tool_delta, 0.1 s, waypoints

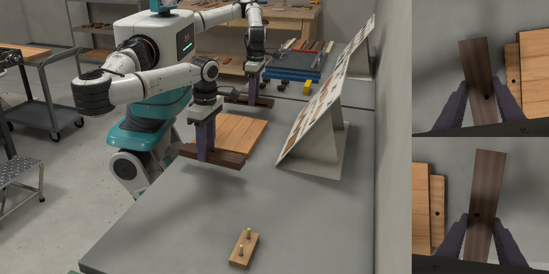R -7 538 892, 0 100 -1, -46 -1 -89, 44. L 183 538 1300, 0 100 0, -37 0 -93, 44. Base. Camera 602, -1 48 88, 100 2 0

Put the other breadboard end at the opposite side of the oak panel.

R474478500501499494490 L500500499500500501490 B500500500
